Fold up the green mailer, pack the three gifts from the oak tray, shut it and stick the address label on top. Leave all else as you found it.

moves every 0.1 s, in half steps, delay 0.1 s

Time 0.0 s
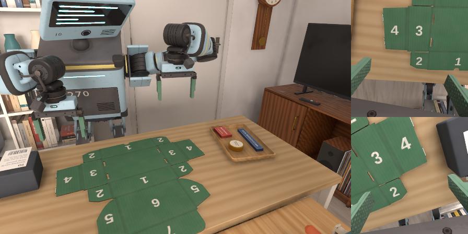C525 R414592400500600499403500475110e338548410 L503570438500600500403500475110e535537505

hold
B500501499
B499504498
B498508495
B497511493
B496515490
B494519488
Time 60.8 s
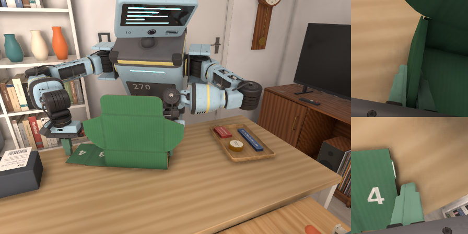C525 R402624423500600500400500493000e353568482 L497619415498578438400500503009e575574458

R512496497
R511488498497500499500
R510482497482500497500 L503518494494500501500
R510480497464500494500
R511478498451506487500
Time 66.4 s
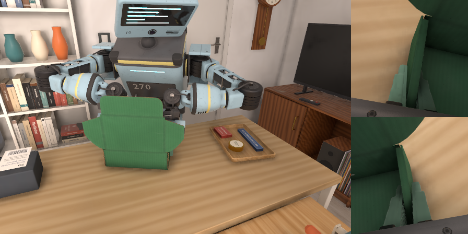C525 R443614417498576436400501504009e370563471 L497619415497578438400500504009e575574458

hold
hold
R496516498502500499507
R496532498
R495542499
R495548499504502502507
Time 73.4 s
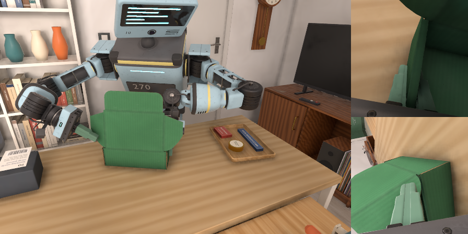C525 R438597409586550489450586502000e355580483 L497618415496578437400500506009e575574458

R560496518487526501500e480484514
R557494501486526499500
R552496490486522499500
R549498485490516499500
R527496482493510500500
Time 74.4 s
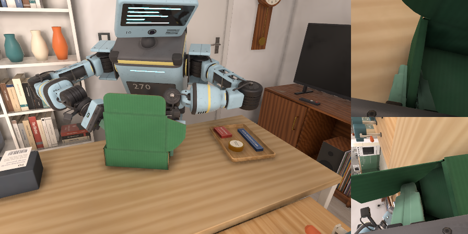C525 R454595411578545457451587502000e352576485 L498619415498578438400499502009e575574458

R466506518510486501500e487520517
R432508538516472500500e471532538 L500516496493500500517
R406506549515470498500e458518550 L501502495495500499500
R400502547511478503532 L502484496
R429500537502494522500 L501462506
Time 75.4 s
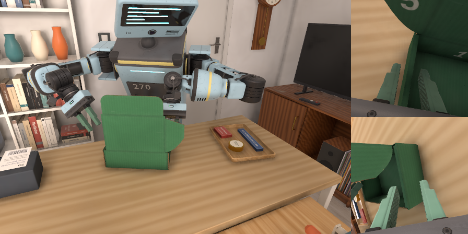C525 R429596425556575465420560499032e341569496 L499601419499577436400500501034e576566457

R484500516484514551500 L587444525513460502536e536466525
R485500514486512548500 L592468529514460504500
R491500508492508530500 L593488531518460508500
L594504530522462510500
L594512530523464512500
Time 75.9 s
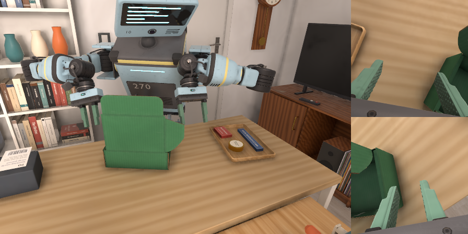C525 R425596429521585452404526504032e345559490 L523590427516586451406497465078e587559465

L595518532522464513500
L599530534522464513500
L600544536523464512500
L602562535523464512500
L595570532521466511500
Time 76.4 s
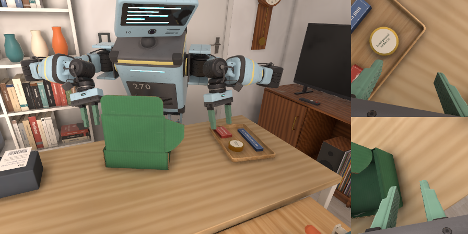C525 R425596429521585453404526504032e345559490 L550599437517596476424497435078e605561486

L559546521513478506500
L518514508
L500500500500500500500
hold
hold
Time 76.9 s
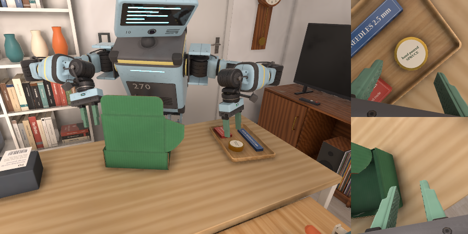C525 R425597429522585453404526504032e345559490 L561607440515598486434500425078e610561499

hold
hold
R499500503 L497498499
R500500504
R501500502 L498498501
hold
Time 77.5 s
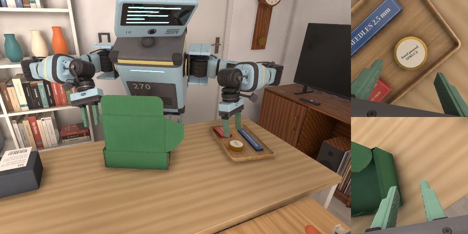C525 R425596429521585453404526504032e345559490 L561607440515598486433500425078e610561498

hold
hold
L511526491
L520548483500498500500
L520552483
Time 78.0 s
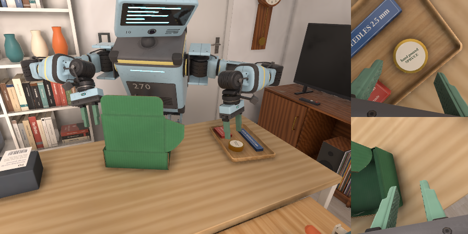C525 R425596429522585453404526504032e345559490 L562611439515598486434500425078e611562499

L515544486
L508536493
L502530499500500500496
L500516500
L500504500500500500496
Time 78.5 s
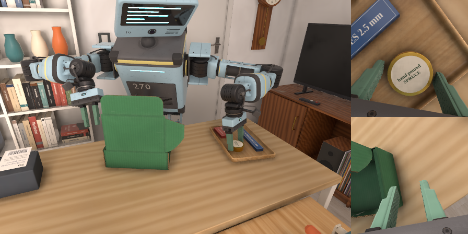C525 R425596429522585453404526504032e345559490 L565621437516598486434500425074e611564499

L500500500
L500500500500500500496
hold
L500500500500500500496
hold
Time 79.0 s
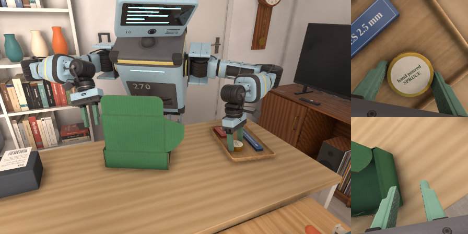C525 R425596429522585453404526504032e345559490 L565621437516598486434500425062e611564499

L500500500500500500496
hold
L500498500500500500496
L500488500500500500505
L500468500500502500500
L499430498500506500500
L495398499500514500500
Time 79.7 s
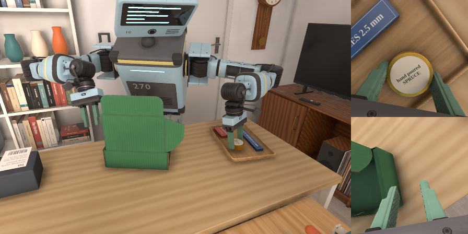C525 R425597429521586453404526504032e345559490 L565618437515598486434500425061e611564499

Re500498500 L475398494500536500500e494478482
L452416489500554500500
L433448484500556500500
L417480482500550500500
L395496479500544500500e459502422
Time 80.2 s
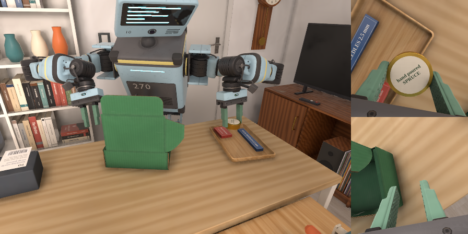C525 R425596429521585453404526504032e345559490 L555595435509598482412500453061e608559493

L376500478500542500500e440502406
L364498478500540500500e425500400
L360500476498538501500
L365500473498528501500
L372504471501518502500
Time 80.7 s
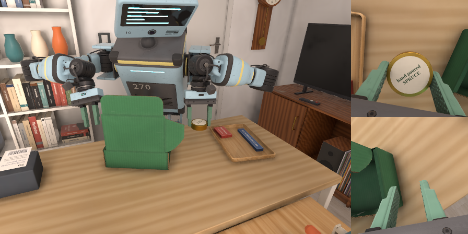C525 R425596429521585453404526504032e345559490 L521594428502598479400500492061e590560467

L375504469501510502500e395496432
L376508467e391496441
L377510466498502501500e388498452
L379512465e387498462
L380514462e383498471
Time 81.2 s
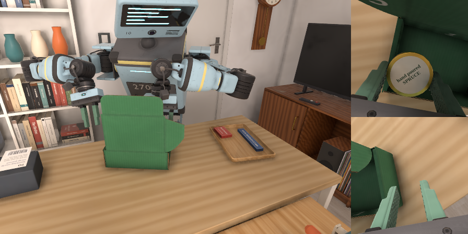C525 R425597429521586453404526504032e345559490 L486596420500598480400500501061e559560449

L388516464498502501500e389502482
L431508478e435500492
L479504492
hold
hold
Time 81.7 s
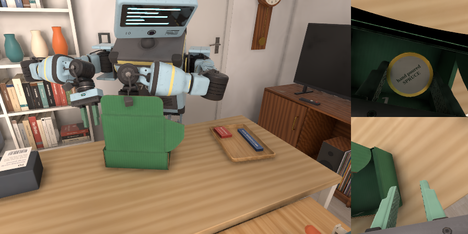C525 R425597429522586453404526504032e345560490 L463599413500598479400500503061e537560445

hold
hold
L502530499
L501562497
L501576497
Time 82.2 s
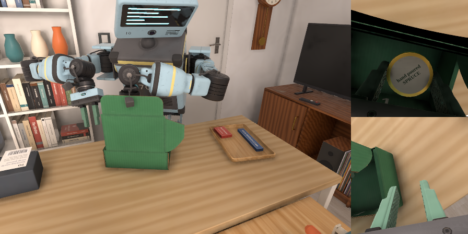C525 R425596429522585453404526504032e345560490 L464601413499598479400500503061e538561445

L500570500
L501558502
L500544500e502518503
L500532500e501508502
L500522500501500502510
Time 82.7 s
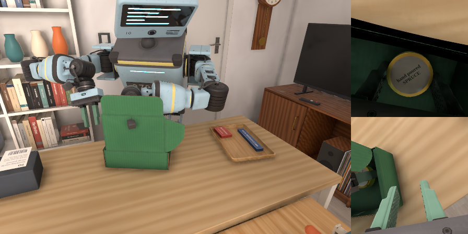C525 R425596429521585453404526504032e345559490 L464619413499598479400500503061e538570446

L500512500501500502508
L500502500500500500500
hold
L500496500
L500478500
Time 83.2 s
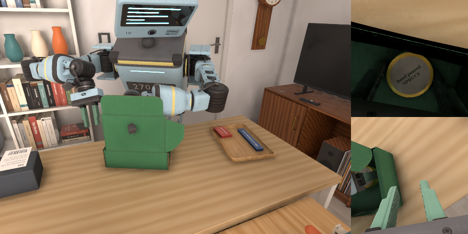C525 R425596429521585453404526504032e345559490 L464622413499598479400500503069e539572446

L500454500
L500432500
L500418500
L500416500
L508424502500500500496e502456499
